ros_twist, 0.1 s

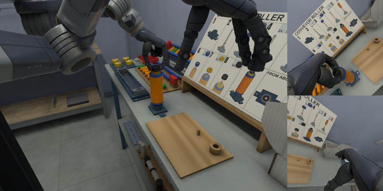R 490 -56 308, 0 0 -100, 100 0 0, 96, tips 15 -12 123, 21 106 124, 4 106 125, -13 107 122, -28 104 102. L 401 273 193, -1 -1 -100, -98 -18 1, 25, tips 16 -26 124, 24 -66 126, 6 -66 126, -10 -40 65, -21 -39 59. Base. Camera 379 -351 412, -4 88 -48, 100 1 -7

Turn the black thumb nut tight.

right_twist: {linear: {x: 0.002, y: -0.003, z: -0.001}, angular: {x: 0.00, y: 0.00, z: 0.00}}
right_gripper: {position: 0.096}
right_thumb: {thumb_x: 0.000, thumb_y: 0.000, thumb_z: 0.000}
right_index: {index_x: 0.000, index_y: 0.000, index_z: 0.000}
right_middle: {middle_x: 0.000, middle_y: 0.000, middle_z: 0.000}
right_ring: {ring_x: 0.000, ring_y: 0.000, ring_z: 0.000}
right_little: {little_x: 0.000, little_y: 0.000, little_z: 0.000}
left_twist: {linear: {x: -0.002, y: -0.004, z: -0.006}, angular: {x: 0.06, y: 0.02, z: -1.50}}
left_gripper: {position: 0.009}
left_thumb: {thumb_x: 0.002, thumb_y: -0.010, thumb_z: -0.003}
left_index: {index_x: 0.002, index_y: 0.016, index_z: 0.000}
left_middle: {middle_x: 0.000, middle_y: 0.015, middle_z: -0.003}
left_ring: {ring_x: 0.000, ring_y: 0.000, ring_z: 0.000}
left_little: {little_x: 0.009, little_y: -0.003, little_z: -0.003}
cmd_vel: {linear: {x: 0.000, y: 0.000}, angular: {z: 0.00}}
